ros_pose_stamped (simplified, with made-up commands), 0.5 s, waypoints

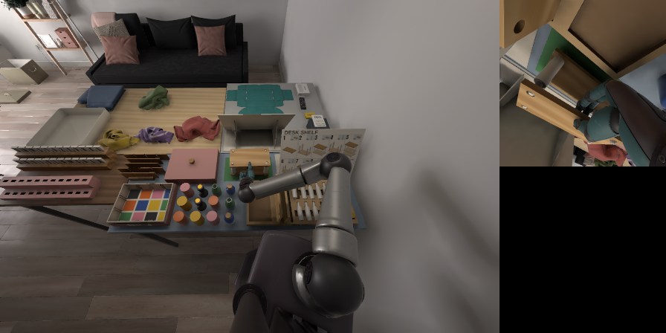R 455 366 113, 92 39 3, 3 1 -100, 4, tips 16 37 124, 24 55 126, 7 56 125, -10 42 57, -21 38 54. Camera 7 182 867, 49 20 -85, 38 -92 0
pose: {position: {x: 0.4554, y: 0.3664, z: 0.1134}, orientation: {x: -0.581, y: 0.382, z: -0.396, w: 0.599}}
gripper: {position: 0.0035}
thumb: {thumb_x: 0.0157, thumb_y: 0.0371, thumb_z: 0.1237}
index: {index_x: 0.0243, index_y: 0.0553, index_z: 0.1255}
middle: {middle_x: 0.0068, middle_y: 0.0558, middle_z: 0.1249}
ring: {ring_x: -0.0103, ring_y: 0.0424, ring_z: 0.0570}
little: {little_x: -0.0206, little_y: 0.0381, little_z: 0.0540}

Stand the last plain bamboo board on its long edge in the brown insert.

pose: {position: {x: 0.4090, y: 0.3367, z: 0.1607}, orientation: {x: -0.615, y: 0.361, z: -0.387, w: 0.584}}
gripper: {position: 0.0000}
thumb: {thumb_x: 0.0200, thumb_y: 0.0743, thumb_z: 0.1025}
index: {index_x: 0.0188, index_y: 0.0338, index_z: 0.1152}
middle: {middle_x: 0.0045, middle_y: 0.0362, middle_z: 0.1135}
ring: {ring_x: -0.0102, ring_y: 0.0424, ring_z: 0.0562}
little: {little_x: -0.0199, little_y: 0.0388, little_z: 0.0539}
